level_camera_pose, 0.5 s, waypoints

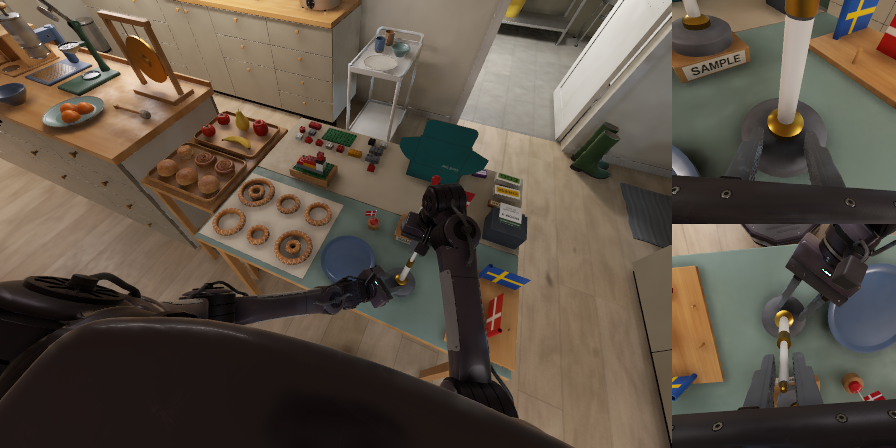R 219 609 332, 0 100 0, -91 0 41, 17. L 190 804 319, 76 53 38, 44 0 -90, 40. Base. Camera 845, 0 82 57, 100 0 0
R555652333500600500409500541017 L548701330576553538544500410040 B500500500

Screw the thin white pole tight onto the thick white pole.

R555652333500600500423500564000 L546705329574556537544500410040
